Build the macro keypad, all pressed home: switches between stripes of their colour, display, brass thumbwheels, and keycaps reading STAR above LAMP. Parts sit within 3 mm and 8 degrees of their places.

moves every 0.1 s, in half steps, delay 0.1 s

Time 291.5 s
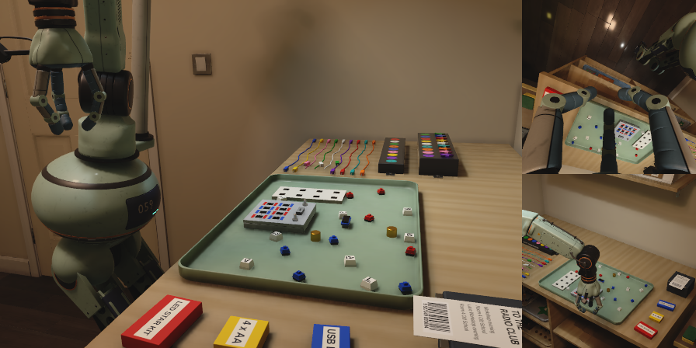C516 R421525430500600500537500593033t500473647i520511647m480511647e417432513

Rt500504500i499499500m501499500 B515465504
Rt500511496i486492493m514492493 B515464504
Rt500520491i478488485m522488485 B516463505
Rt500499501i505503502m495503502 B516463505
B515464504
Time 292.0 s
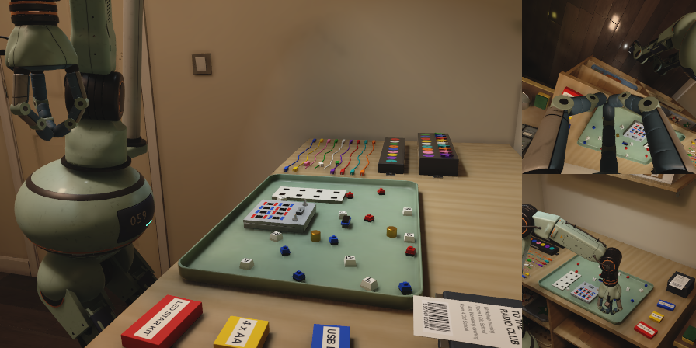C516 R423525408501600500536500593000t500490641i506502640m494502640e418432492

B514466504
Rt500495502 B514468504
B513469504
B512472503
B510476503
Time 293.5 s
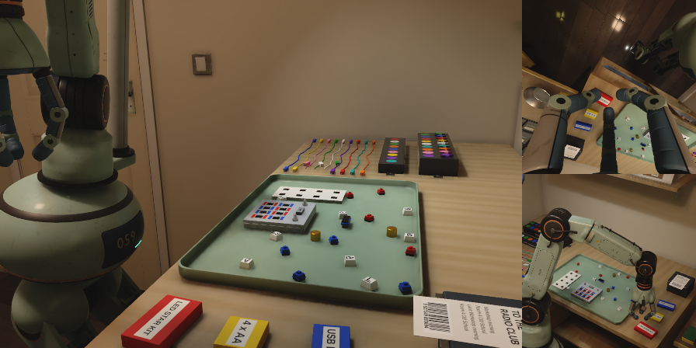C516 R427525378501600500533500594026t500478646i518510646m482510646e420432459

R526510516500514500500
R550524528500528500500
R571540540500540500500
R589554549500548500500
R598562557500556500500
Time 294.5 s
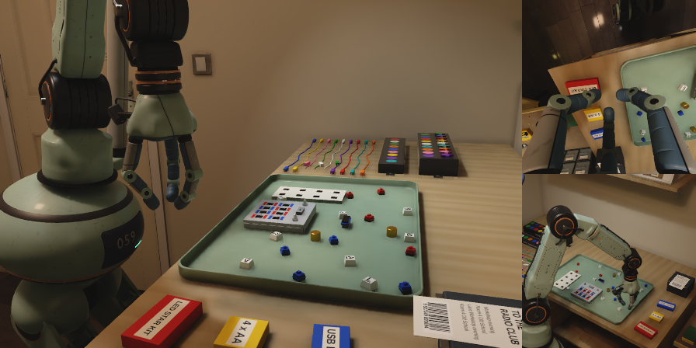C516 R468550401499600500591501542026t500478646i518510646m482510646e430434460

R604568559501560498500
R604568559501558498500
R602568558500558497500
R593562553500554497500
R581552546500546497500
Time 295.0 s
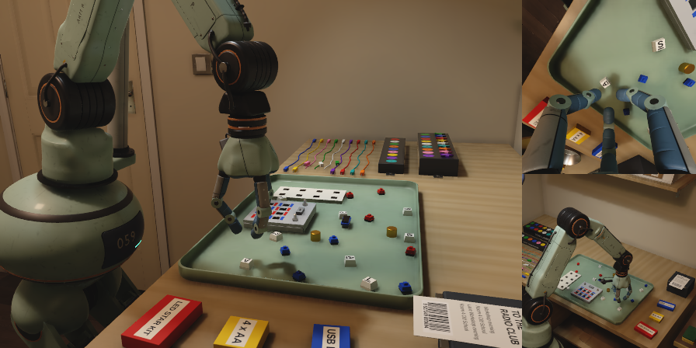C516 R496569417499600500599501488026t500478646i518510646m482510646e448443456

R557538531500532497500
R534522518501518498500
R515510507501508498500
R503504503
hold
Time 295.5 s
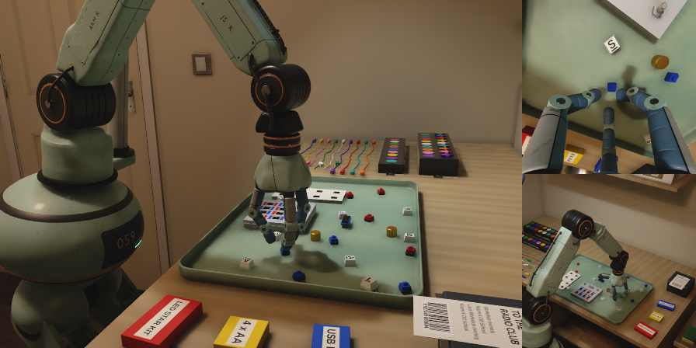C516 R507576423500600500594500467026t500478646i518510646m482510646e458450456

hold
hold
R503502500500502500500
R506504502500504500500
R506506502500504500500
R504508501501504498500
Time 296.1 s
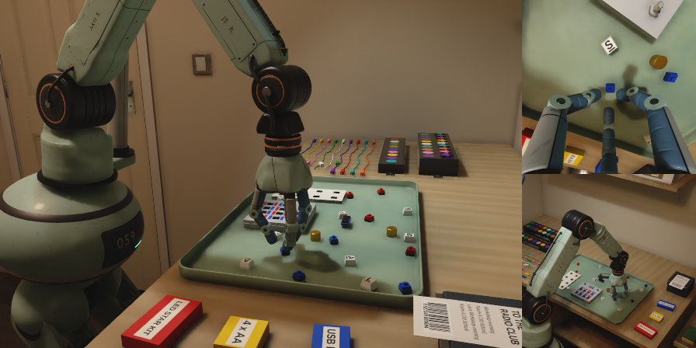C516 R508577423500600500594500465026t500478646i518510646m482510646e458450455

R503510500
R500512500500500500500
R500512500
R500512500
R500512500
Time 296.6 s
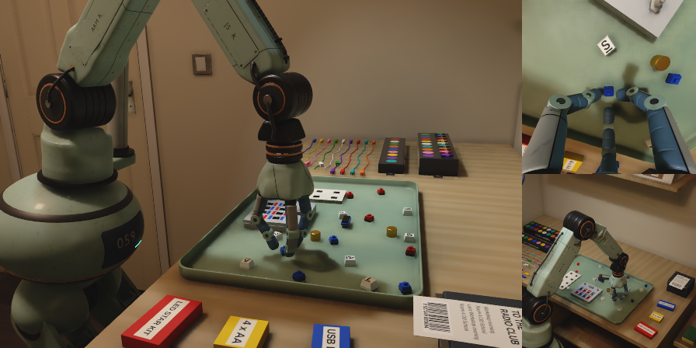C516 R508580423500600500593500464026t500478646i518510646m482510646e460452455

R500510500
R500510500
R500512500
R500512500
R500500500
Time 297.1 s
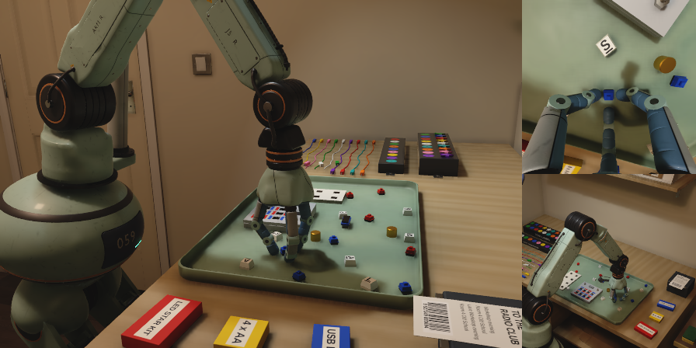C516 R508582423500600500593500464026t500478646i518510646m482510646e461453454

hold
hold
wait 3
R499500502
Rt500505500i495498500m504498500
Rt500503500i499500500m501500500
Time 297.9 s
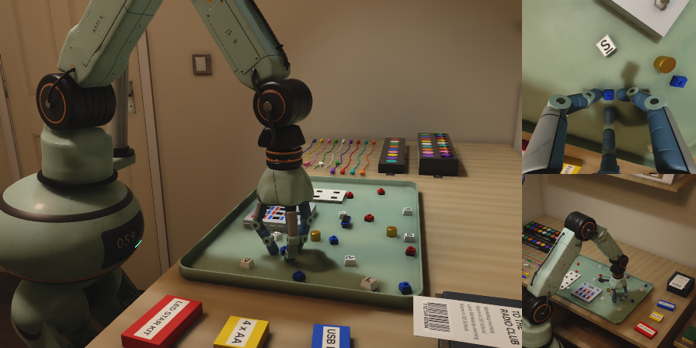C516 R508582424500600500593500464026t500478646i518510646m482510646e461453454

Rt500504499i494497498m506497498
Rt500505498i493496497m508496497
Rm507496497
hold
Rt500503499i497497499
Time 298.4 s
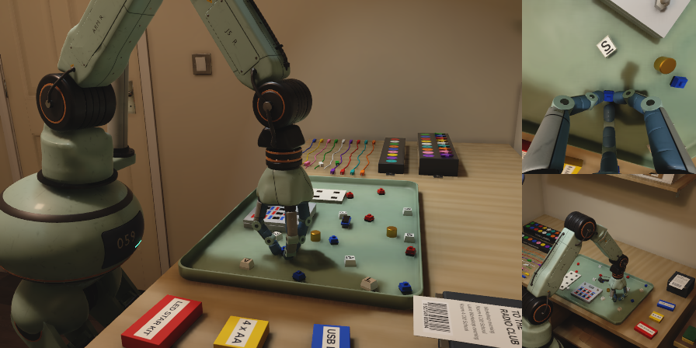C516 R508582424500600500593500464012t500484645i512508645m489507644e461453454

Ri498497499m501499500
R500498500
R500494500t500503499i498496498m501499500
R500486500
R500466503
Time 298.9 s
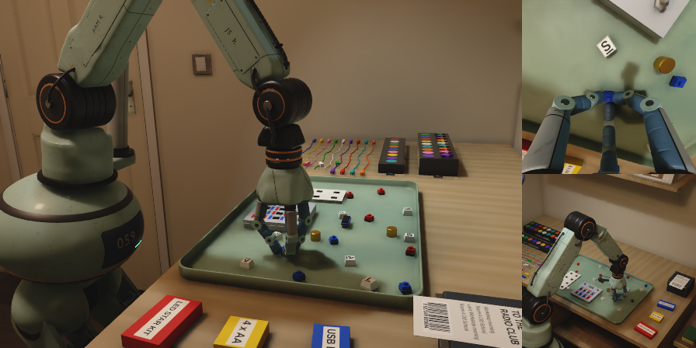C516 R508581424500600500593500464010t500485645i511508645m491505643e461453454

R499450507
R500458526499506502500
R504474549499514502500
R505488582500524500500
R505498610500530500500
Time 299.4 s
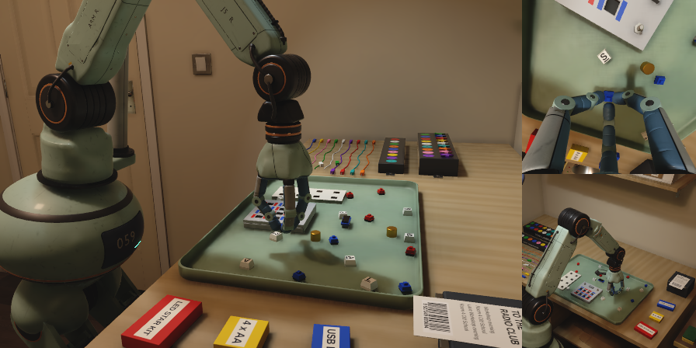C516 R509572430500600500591500459010t500485645i511507645m492505643e456447460

R506500629500534500500
R506500634501538498500
R505504623501536498500
R505508605503530500500
R503508575503522500500
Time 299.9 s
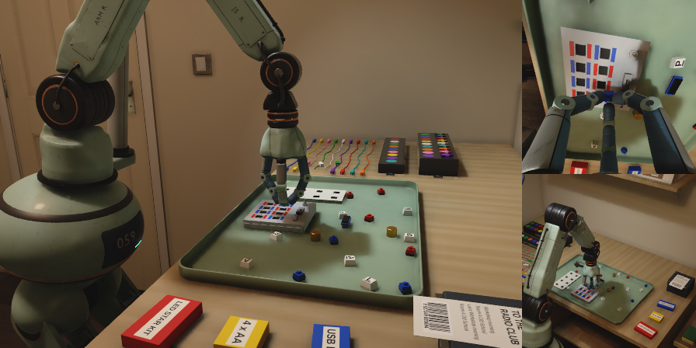C516 R511572463500600499574499433010t500485645i511507645m492505643e455443473

R503506547502514501500
R502502520
R501500506
hold
hold
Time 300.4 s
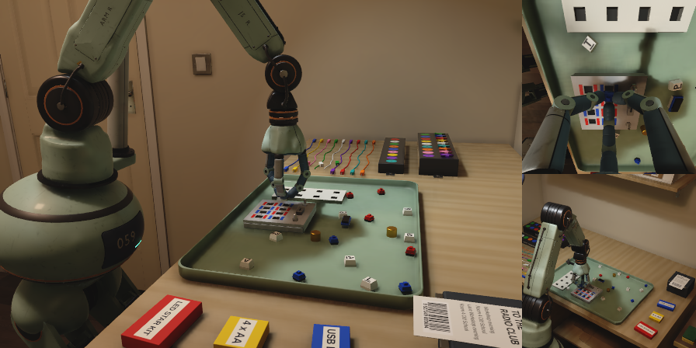C516 R511573474500600500566500425010t500485645i511507645m492505643e456443477

hold
R501512498501500498500t500506497i495494497m503498498
R501520498t500507497i495493497m504498498
R501518498i494493497m504498498
R500512500t500505498i496495497m502499499
R500506500t500501499i499498499m499500500
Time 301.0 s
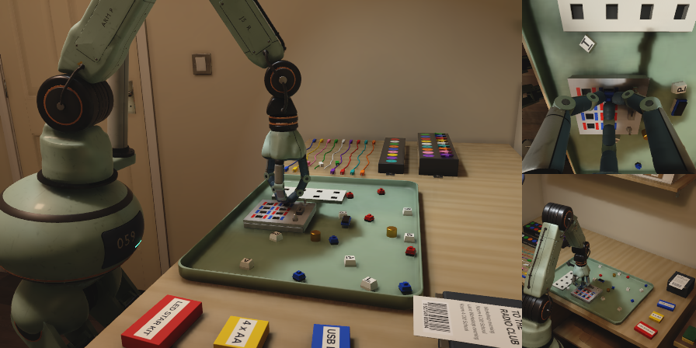C516 R511576474500600500566500425006t500486645i511507645m494503642e458445477

Rt500498500i501501500m497501501
Rt500498500i502501500m496502501
hold
hold
R502498501
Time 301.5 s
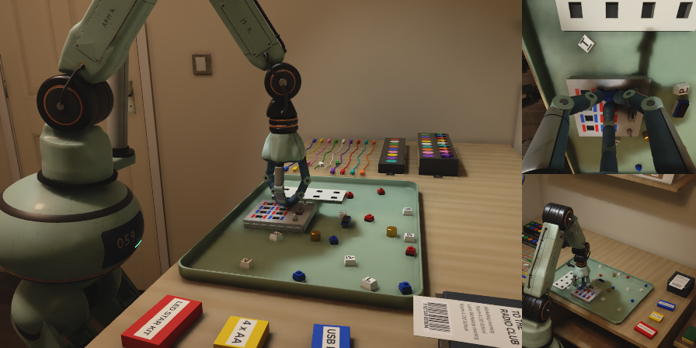C516 R511577474500600500566500425012t500483645i513509645m491505642e459445477

R502490504
R501484508t500502502i499498502m498502504
R501486508
R501492506t500503501m499501503
Rt500501500i500499500m502498501
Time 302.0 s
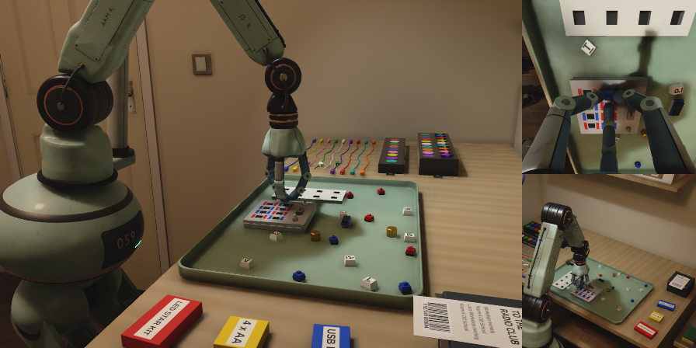C516 R512574475500600500566500425013t500484647i513508647m489507646e457444478

Rm504498500
R500504500i500500499m504497500
R500508500m505497500
R500512500m504497500
R500512500t500503499i498498499m501499499
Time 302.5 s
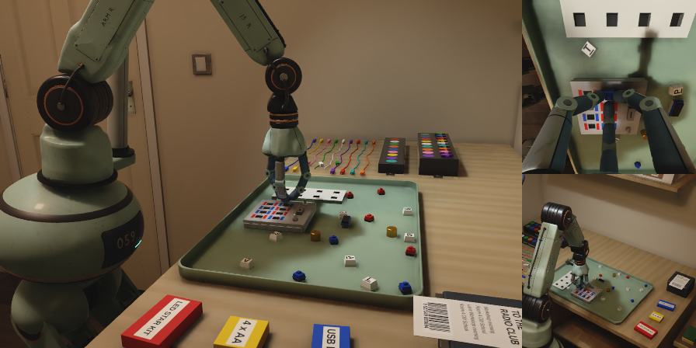C516 R512575476500600500566500425010t500485647i513508647m492504647e458444478

R500510500t500506497i494496497m504498496
R500510500t500509496i490493495m508496494
Rt500509496i489493494m509495494
hold
Ri491492495m507496496
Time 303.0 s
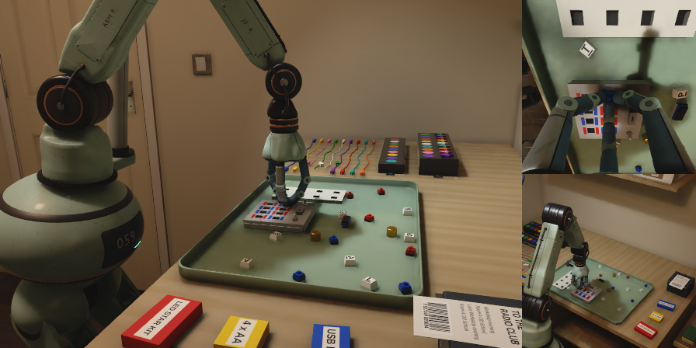C516 R512577476500600500566500425005t500487646i511508646m496502644e459445478

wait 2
R500498500
R500492500t500506497i493494496m505497497
R500486500t500502499i498498499m502499499
R500480500t500499500i501501500m499501500
R500478500t500497500i503502500m497502500
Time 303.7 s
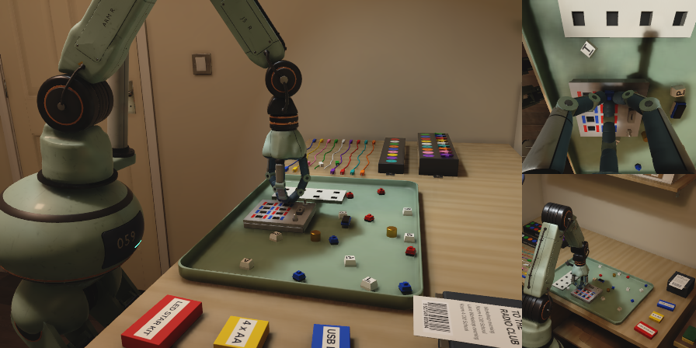C516 R512575476500600500566500425005t500487646i511508646m496502645e458444478

R500478500t500495500i504502500m495503500
R500486500t500491500i508504500m487508501
Rt500494500i506502500
Ri503500500
Rm495503501
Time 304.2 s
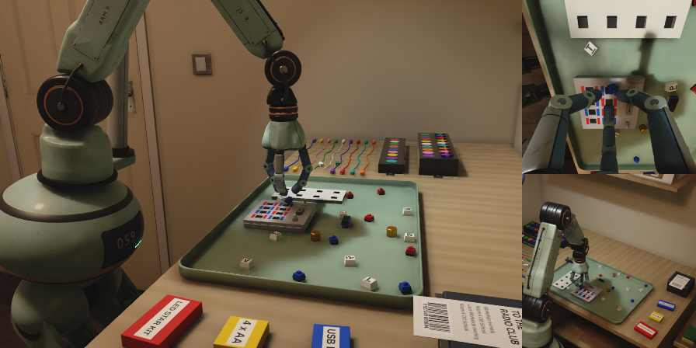C516 R512571476500600500566500425024t500478646i518512646m486508645e455442478

hold
hold
hold
hold
hold
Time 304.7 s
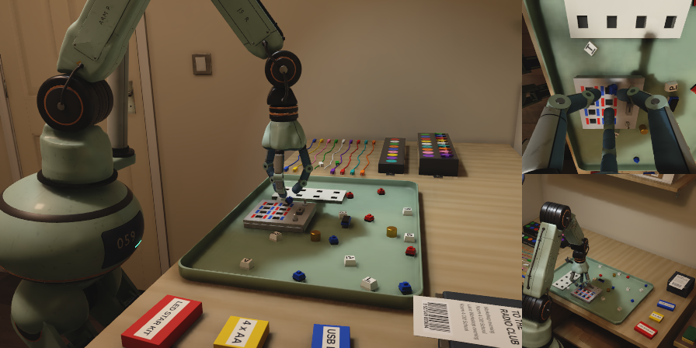C516 R512571476500600500566500425027t500478646i519511646m481511646e455442478

hold
hold
hold
hold
hold
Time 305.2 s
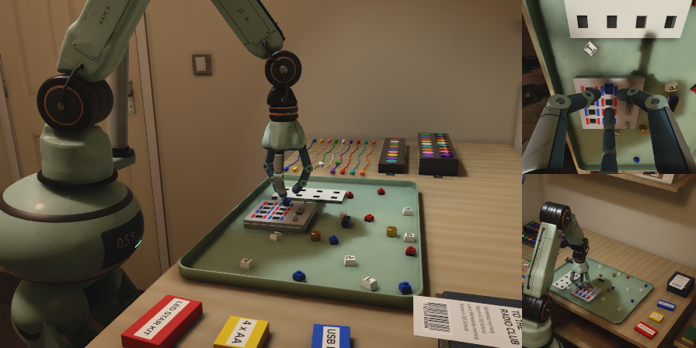C516 R512571476500600500566500425028t500478646i519511646m481511646e455442478

R498510499500508500500t500501500i499499500m501499500
R497520497500516500500t500505499i495497498m506496498
R498524499499512502500t500502499i498499499m502499499
R500520500500506500500t500500501i501501501m499500501
R500514500t500498501
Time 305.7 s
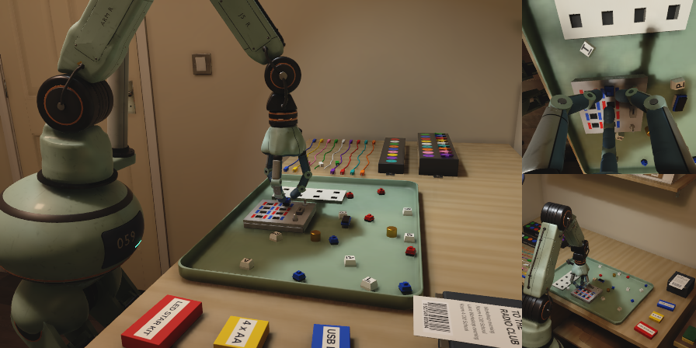C516 R511574475500600500560500420021t500481646i516509645m485509645e457444478

R500508500
R500504500m499501500
hold
Rt500505500i495497500m505497500
Ri491495500
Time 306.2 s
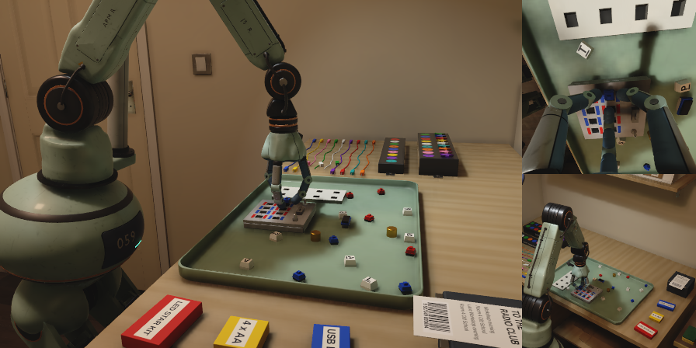C516 R511577475500600500559500419026t500479647i518511647m482510647e459445477

Rt500505500i495497500
Rt500505500i495497500m505497500
Rt500502499i497498498m503499499
Rt500505497i493495496m506497496
Rt500505497i493494495m506497496
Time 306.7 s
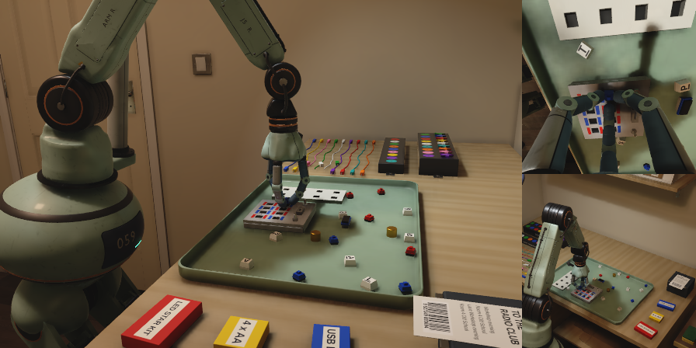C516 R511577475500600500559500419013t500485647i512508647m488507647e459445477

Rt500506497i493494496m505497497
Rt500505498
R500494500i495494497
R500488500i496493497
R500486500
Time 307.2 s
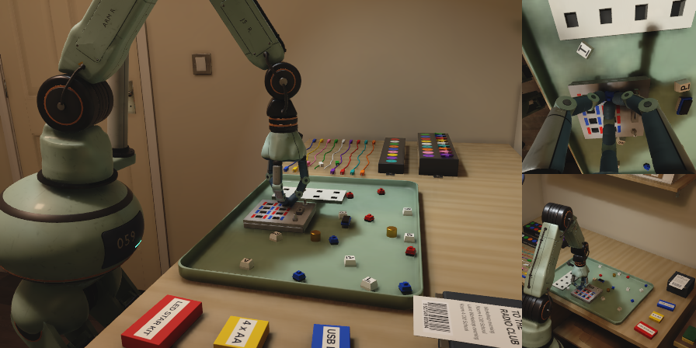C516 R511576475500600500559500419007t500485646i510508646m494504643e458445478

R500486500
R498488499499498502500
R500492497499494502500
R499496494500492500500
R499500494500492500500
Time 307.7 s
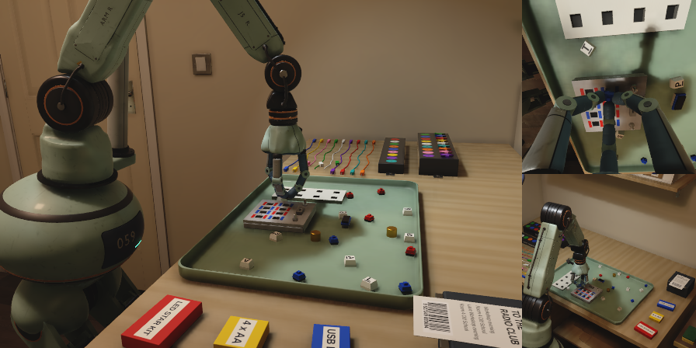C516 R511573475500600500561500421007t500485646i510508646m494503643e456443478

R499500494500492500500i497492497
R500500497500494500500
hold
hold
hold
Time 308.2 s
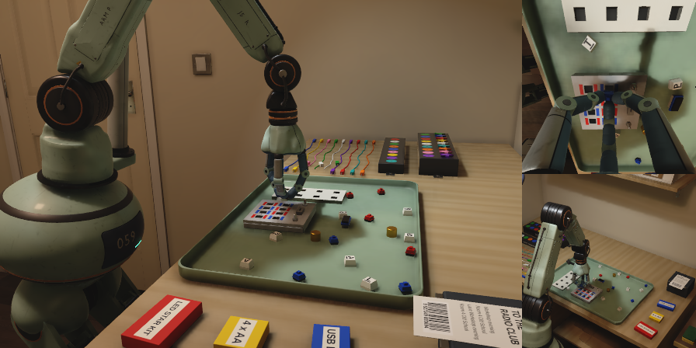C516 R511573474500600500565500424007t500485646i510507646m494503643e456443477

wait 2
R501512498t500509496i493491495m503498498
R503522497i493490495m504498498
R503520497
R501512498t500507497i494493496m502499499
R500506500t500502499i498497499m500499500
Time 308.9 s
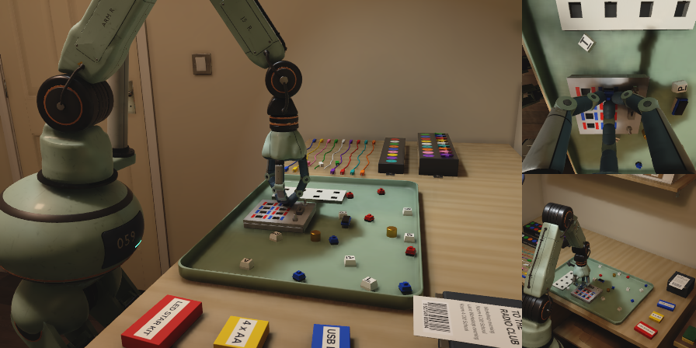C516 R512576473500600500565500424005t500486646i511507646m496503642e458445477

Rt500499500i501501500m498501500
Rt500497500i503502500m496502500
Rt500495500i505502500m495503501
Rt500493500i508503500m490506503
Rt500494500m490506503
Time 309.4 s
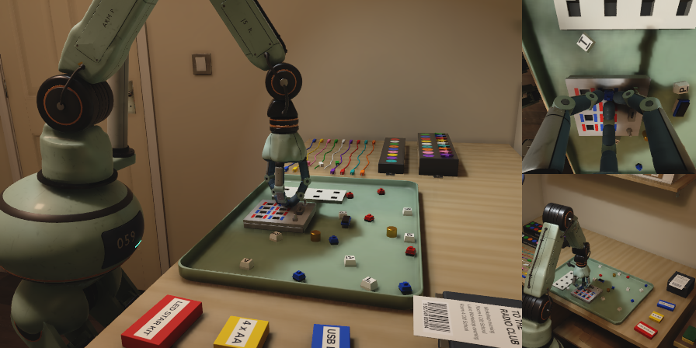C516 R511577473500600500565500424011t500482646i513509646m493504642e459445477

Rm491505503
Rt500499500
Rm497502501
R499498502t500503500i498499500m500500501
R501490506t500503499i496498499m503498499
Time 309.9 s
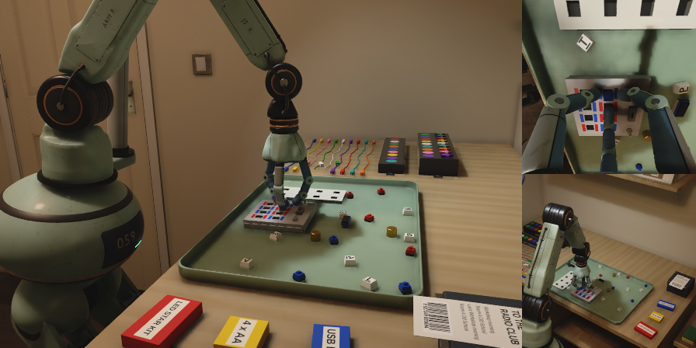C516 R512577473500600500565500424028t500477646i519511646m482510646e459445477

R502484510t500506498i492495497m508496497
R501486508t500504500i497498500m503498500
R501492506i498498501m502499501
Rt500502501i499499502m500500502
R502500501t500503501i498498501m502499501
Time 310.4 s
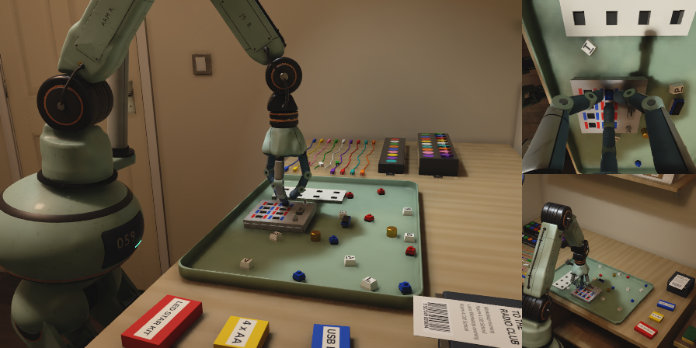C516 R512574475500600500565500424017t500483646i514508646m486508646e457444478

R500504500t500504500i496498500m504498500
R500508500t500504500i495498500m504498500
R500512500t500505500i495498500m504498500
R500512500t500504500i496497500m504498500
R500510500t500504500i495497500m502499500
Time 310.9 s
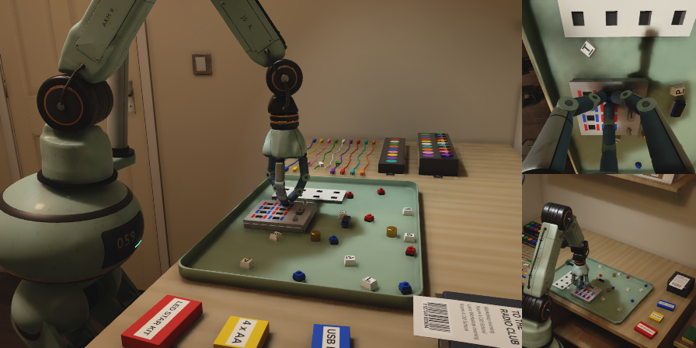C516 R512576475500600500565500424007t500488646i509506647m490506647e458445478

R500512500t500501499i497498498m503499499
R500514500t500505497i493497495m506497496
Ri493497495m507497496
hold
hold
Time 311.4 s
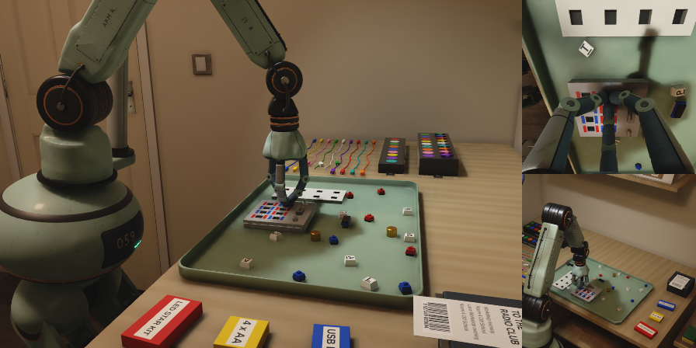C516 R512576475500600500565500424005t500489646i509504646m491505645e459445478

R499516502
R499518502
hold
hold
R500522500
R500526500
R499526502
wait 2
R499530502
R499534502
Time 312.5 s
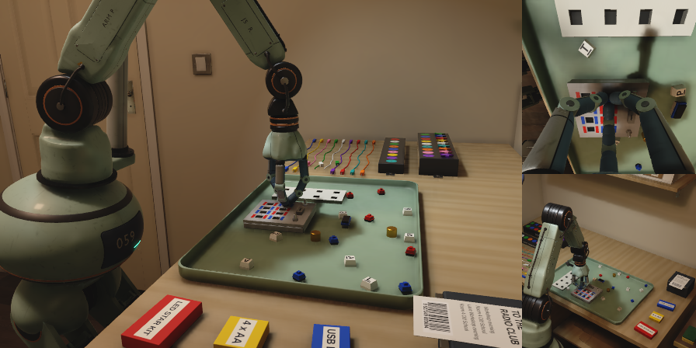C516 R512576475501600500565499424005t500489646i509505646m491505645e459445478

hold
R500534500
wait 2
R499514502
R499496502t500503499i494497498m505497499
R500486500t500501499i498499499m502499499
